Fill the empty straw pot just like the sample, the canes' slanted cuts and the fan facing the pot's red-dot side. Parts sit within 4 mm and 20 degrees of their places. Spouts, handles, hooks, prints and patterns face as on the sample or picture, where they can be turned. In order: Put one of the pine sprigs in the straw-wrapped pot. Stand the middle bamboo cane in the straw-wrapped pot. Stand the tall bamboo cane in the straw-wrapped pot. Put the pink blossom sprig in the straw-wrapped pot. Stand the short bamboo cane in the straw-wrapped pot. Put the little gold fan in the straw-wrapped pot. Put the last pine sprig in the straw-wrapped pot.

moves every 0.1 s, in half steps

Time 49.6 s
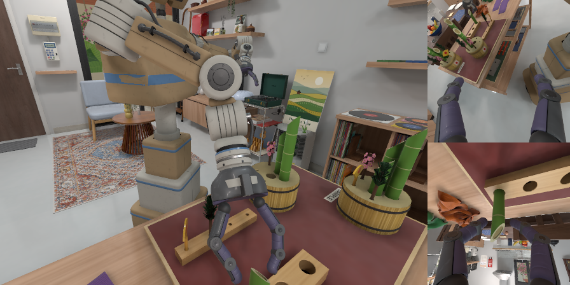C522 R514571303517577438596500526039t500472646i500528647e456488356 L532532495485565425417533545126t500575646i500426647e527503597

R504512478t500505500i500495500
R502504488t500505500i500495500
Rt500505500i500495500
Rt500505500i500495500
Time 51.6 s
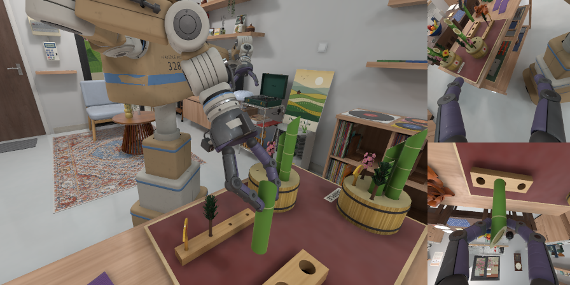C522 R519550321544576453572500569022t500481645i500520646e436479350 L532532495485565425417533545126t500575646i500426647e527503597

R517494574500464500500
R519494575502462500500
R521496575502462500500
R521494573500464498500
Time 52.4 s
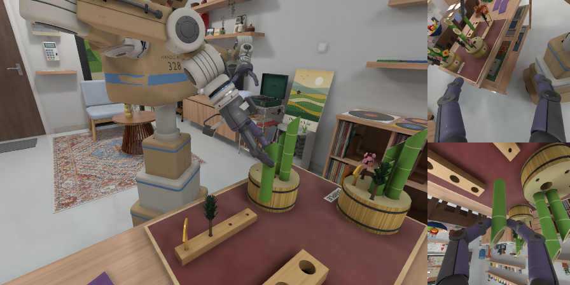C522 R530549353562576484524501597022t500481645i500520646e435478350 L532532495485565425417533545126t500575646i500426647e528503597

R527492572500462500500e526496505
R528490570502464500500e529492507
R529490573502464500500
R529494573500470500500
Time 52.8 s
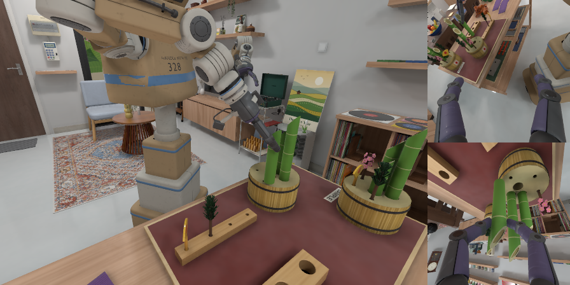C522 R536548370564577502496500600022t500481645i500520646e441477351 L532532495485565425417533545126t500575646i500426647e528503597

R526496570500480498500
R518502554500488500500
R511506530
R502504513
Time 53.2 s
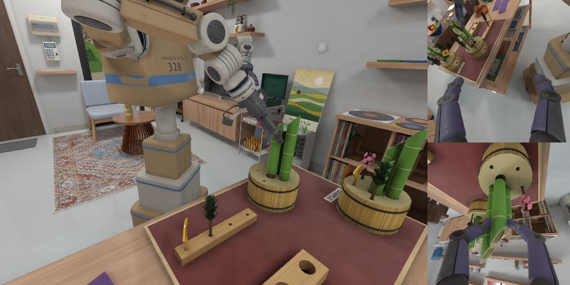C522 R541548381563577509486501599022t500481645i500520646e448477354 L532532495485565425417533545126t500575646i500426647e528503597

R497500504
hold
hold
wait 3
R496498499
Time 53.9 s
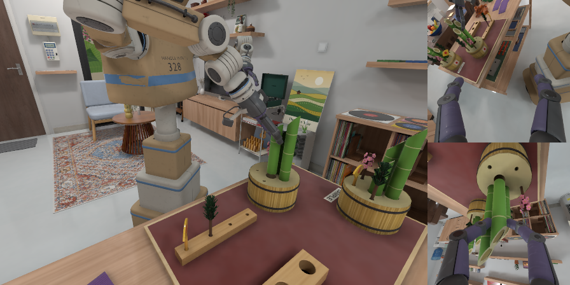C522 R541549382563577509486500599022t500481645i500520646e449477354 L532532495485565425417533545126t500575646i500426647e528503597

hold
R498496500
hold
hold
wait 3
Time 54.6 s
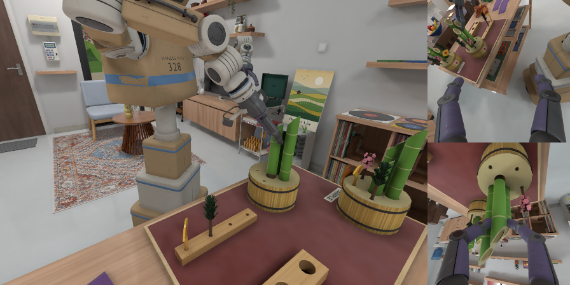C522 R541549382563577509486500599022t500481645i500520646e448477354 L532532495485565425417533545126t500575646i500426647e528503597

R498506500502500500500
R498518500
R498528500
R498536500
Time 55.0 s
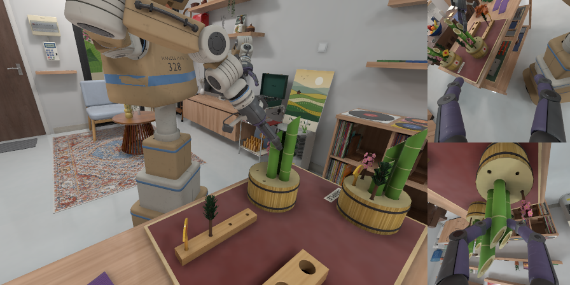C522 R541554381563577509486499599022t500481645i500520646e449479354 L532532495485565425417533545126t500575646i500426647e528503597

R498544502
R498546502
R496538501e514518503
R498524500e511506504
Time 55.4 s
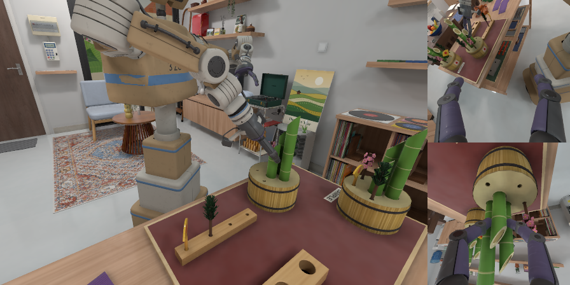C522 R541563381563577509486499599022t500481645i500520646e451484354 L532532495485565425417533545126t500575646i500426647e528503597

R498510502e506506503
Re504506501
hold
hold
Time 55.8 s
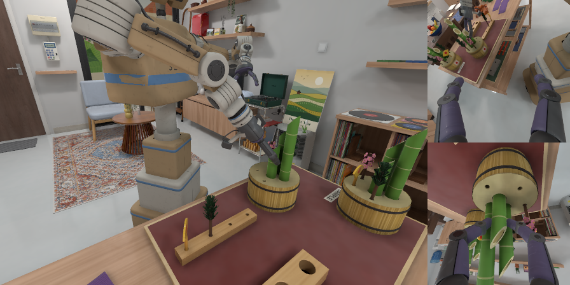C522 R541564381563577509486499599022t500481645i500520646e451484354 L532532495485565425417533545126t500575646i500426647e528503597

Rt500509497i500485495
Rt500503499i500495498
Rt500499500i500501500
Rt500497500i500503500
Rt500495500i500505500
Rt500493500i500506500
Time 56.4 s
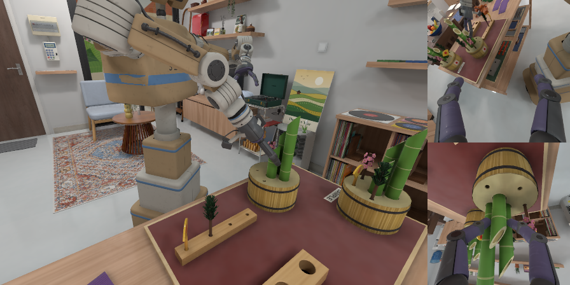C522 R541565381563577509486499599029t500477646i500523646e451484354 L532532495485565425417533545126t500575646i500426647e527503597

Rt500495500i500504500
hold
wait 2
R494498499
R480496498
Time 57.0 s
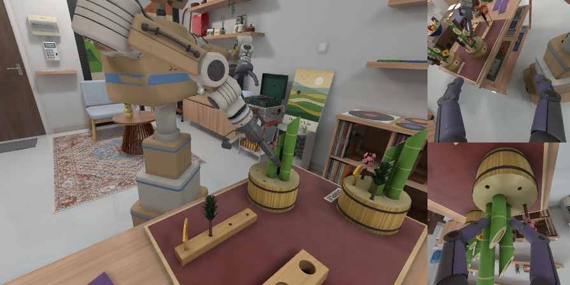C522 R541565381563577509486499599038t500472646i500527646e451485354 L532532495485565425417533545126t500575646i500426647e527503597

R464494495
R441494487500500498500
R420494481501498496500
R409498473501498494500
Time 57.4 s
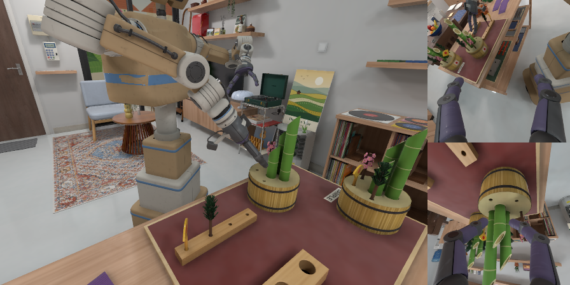C522 R529564379564576510486500599038t500472646i500527646e438485350 L532532495485565425417533545126t500575646i500426647e527503597

R403502465501498494500
R401508461501498492500
R408510456501498492500
R410512450501498494500
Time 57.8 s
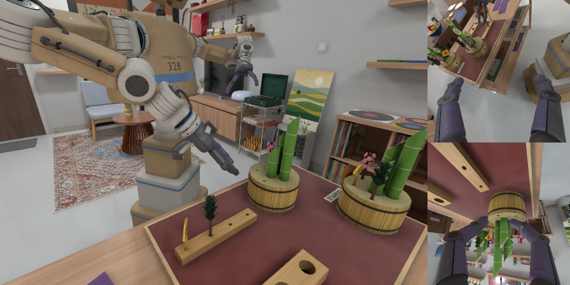C522 R509566370568572511485500599038t500472646i500527646e412490350 L532532495485565425417533545126t500575646i500426647e527503597

R410516449501498492500
R415518443501498492500
R422520439501498494500
R427524431501498494500
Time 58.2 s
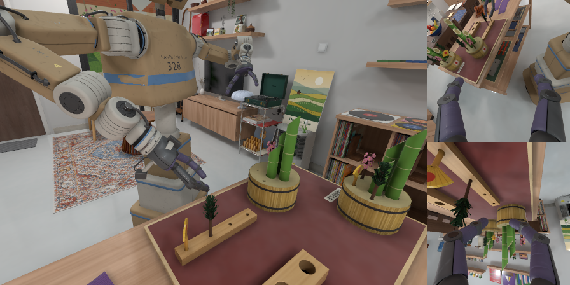C522 R490570357572569513483499599038t500472646i500527646e393491356 L532532495485565425417533545126t500575646i500426647e528503597

R435526425
R446528421498500498500
R456532419
R471538427e547500476
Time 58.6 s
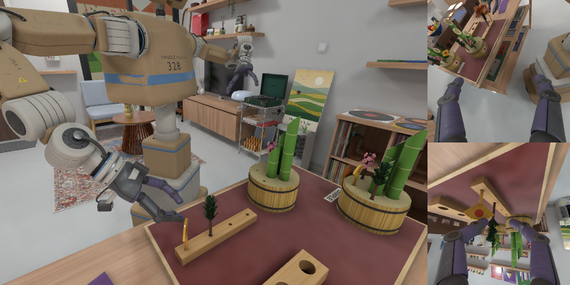C522 R479576342573567513482500598038t500472646i500527646e392491356 L532532495485565425417533545126t500575646i500426647e528503597

R484542444500500500500
R498538469
R506526489
R504514499
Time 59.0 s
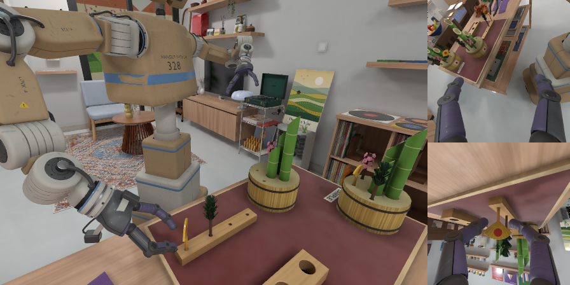C522 R477585331573567514482499598038t500472646i500527646e403493352 L532532495485565425417533545126t500575646i500426647e528503597

R502502502
hold
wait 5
R499496504
hold
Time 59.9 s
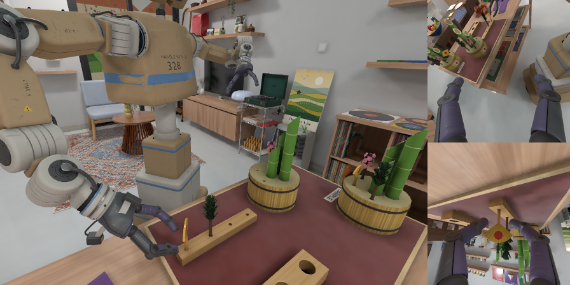C522 R477586331573567513482500598038t500472646i500527646e404493352 L532532495485565425417533545126t500575646i500426647e528503597

hold
R500496502
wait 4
R506500503t500504500i500495500
R511504504
R519508506t500504500i500495500
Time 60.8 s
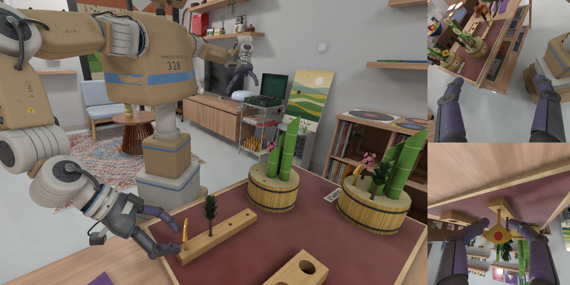C522 R479587331573567513482500598032t500475646i500524646e406493351 L532532495485565425417533545126t500575646i500426647e528503597

R521510506t500504500i500495500
R517508505t500504500i500495500
R513504505t500504500i500495500
Rt500504500i500495500e504506501
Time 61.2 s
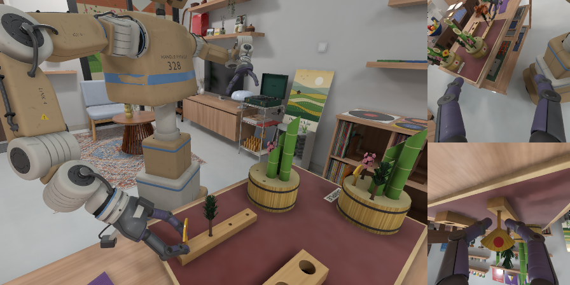C522 R483589332573567514482500598021t500480646i500518646e410495350 L532532495485565425417533545126t500575646i500426647e528503597

Rt500504500i500495500
Rt500504500i500495500
Rt500504500i500495500
Rt500504500i500495500
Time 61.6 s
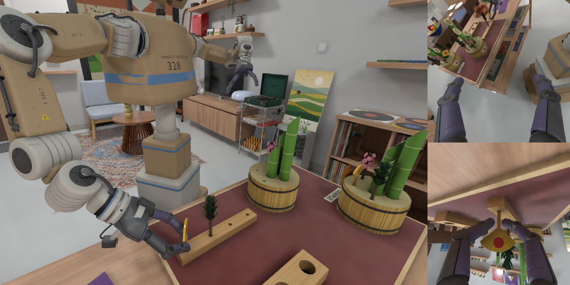C522 R483589332573567513482500598010t500485646i500512647e410496350 L532532495485565425417533545126t500575646i500426647e528503597

Rt500504500i500495500
Rt500504500i500495500
Rt500499500i500499500
Rt500502499i500494497
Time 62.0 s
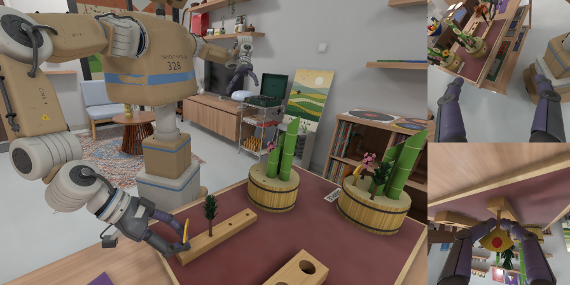C522 R483589332573567513482500598004t500488646i500509647e410496350 L532532495485565425417533545126t500575646i500426647e528503597

Rt500505498i500491496
Ri500493497
Rt500506498i500493497
R500494502
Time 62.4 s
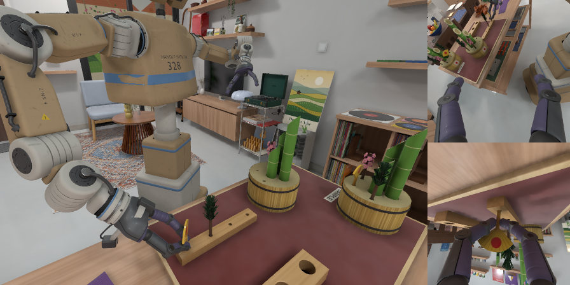C522 R483589332573567513482500598003t500488646i500508646e410496350 L532532495485565425417533545126t500575646i500426647e528503597

R500478502
R499456504
R499430506500502500500
R501410506500506500500
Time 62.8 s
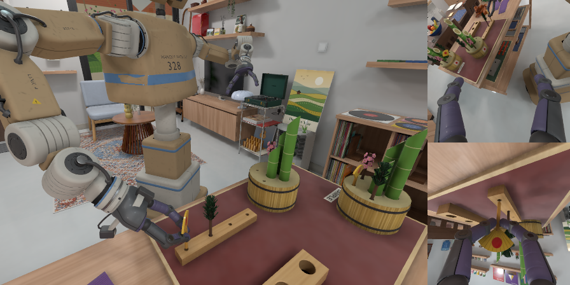C522 R483583332573567513483500598003t500489646i500508646e402492352 L532532495485565425417533545126t500575646i500426647e528503597

R508398514500516500500e433470522
R514396521500524500500
R525408531500528500500
R537424542500530500500
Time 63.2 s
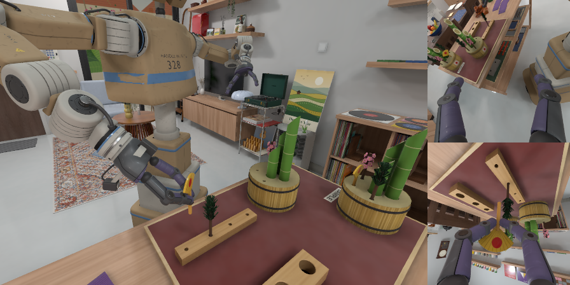C522 R487560336574567500500500600003t500489646i500508646e389486357 L532532495485565425417533545126t500575646i500426647e527502597

R549450554500530500500
R559476566500530500500
R568500574500530500500
R569516578500534500500
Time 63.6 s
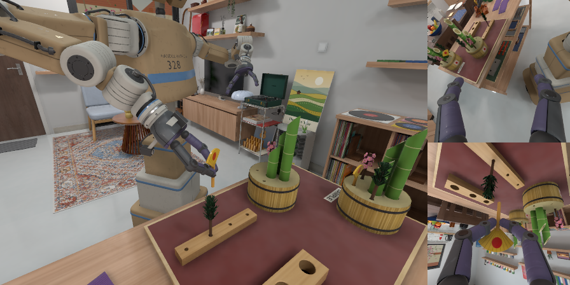C522 R497554347573567485520500598003t500489646i500508646e396487354 L532532495485565425417533545126t500575646i500426647e527502597

R568522582500536500500
R562520581500534500500
R555514573500530500500
R546508559500524500500
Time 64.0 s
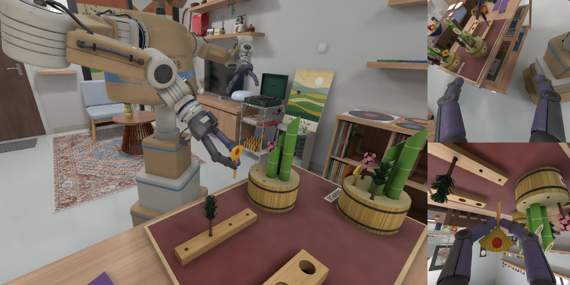C522 R512559364566568468543500590003t500489646i500508646e429492349 L532532495485565426417533545126t500575646i500426647e527502597

R539506552498522500500e700488550
R539508554500522500500e713446589
R543502551498524502500e706412630
R543500545496528501500e667420651
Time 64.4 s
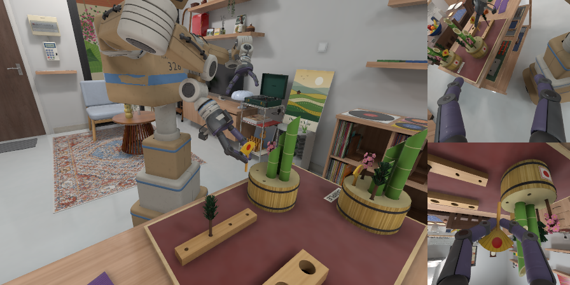C522 R522562378561568459557499582003t500489646i500508646e471482366 L532532495485565426417533545126t500575646i500426647e528503597

R540502548496526501500e617454644
R541508554498522502500e578478625
R534512549500514500500e552490601
R520516534500506500500e528494566
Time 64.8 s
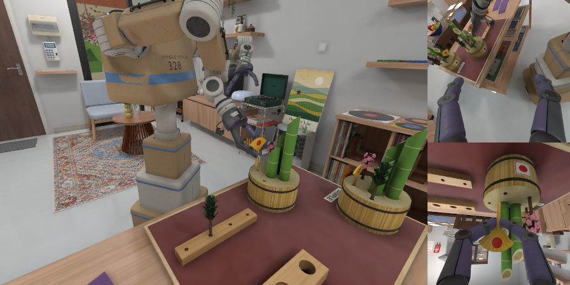C522 R531563388554567449568500573003t500489646i500508646e490475394 L532532496485565425417533545126t500575646i500426647e527503597

R509510516e512498533
R501502504
hold
hold
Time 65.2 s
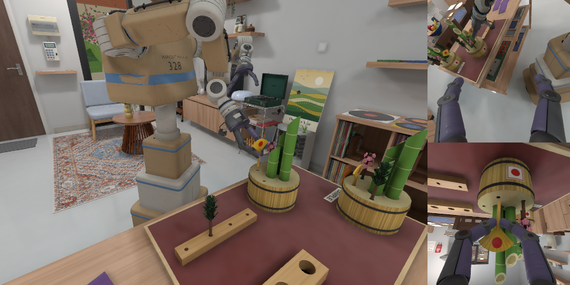C522 R533565391553567448569500572003t500489646i500508646e492475398 L532532496485565425417533545126t500575646i500426647e528503597

hold
hold
hold
R494498497
hold
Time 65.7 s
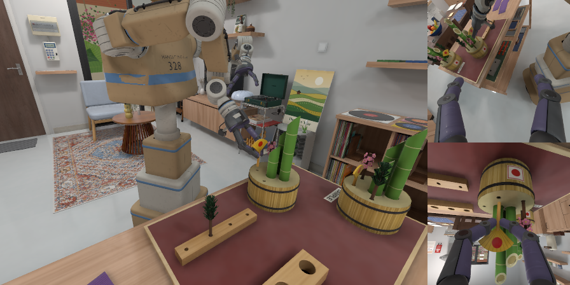C522 R532565391553567448569500572003t500489646i500508646e492475398 L532532496485565425417533545126t500575646i500426647e527503597

hold
R496498497
hold
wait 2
R498500500
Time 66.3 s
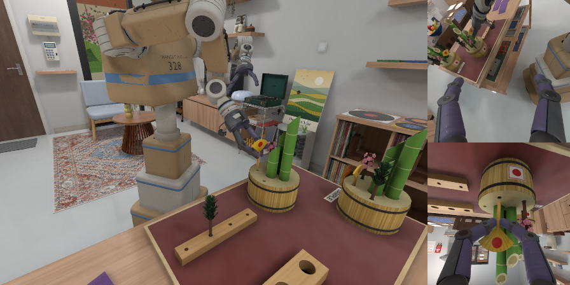C522 R532565391553567448569500572003t500489646i500508646e492475398 L532532496485565425417533545126t500575646i500426647e527503597

R498504500
R498508500498500502500
R496508499
R496506499498500502500
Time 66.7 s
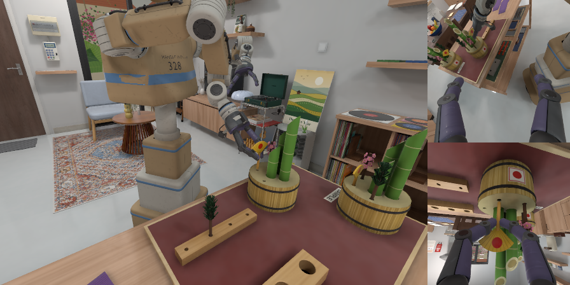C522 R533567391553567448569502572003t500489646i500508646e493477398 L532532496485565425417533545126t500575646i500426647e527503597

R498504498
R498504498
R496504499
R496504499
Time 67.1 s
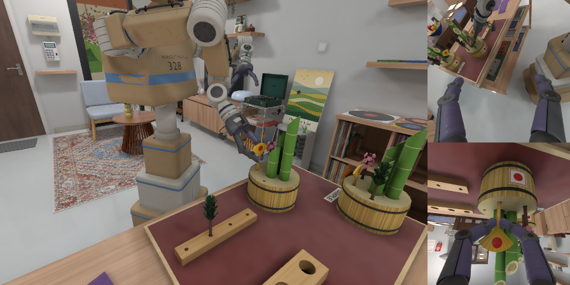C522 R533569391553567447569503572003t500489646i500508646e493478399 L532532496485565425417533545126t500575646i500426647e527503597

R496506499
R496506499
R496506499
R496508499
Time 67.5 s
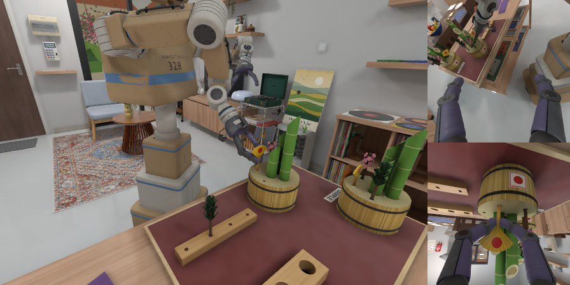C522 R533570391552567447569503572003t500489646i500508646e493480399 L532532496485565425417533545126t500575646i500426647e527503597

R498510500
R498508500
R496508499
R496508499
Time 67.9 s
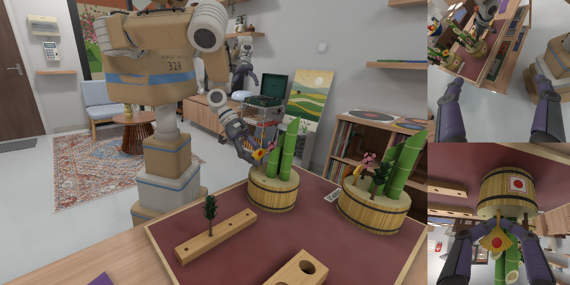C522 R533573391553567447569503572003t500489646i500508646e493482399 L532532496485565425417533545126t500575646i500426647e527503597

R496508499
R496508499
R496510499
R498506500
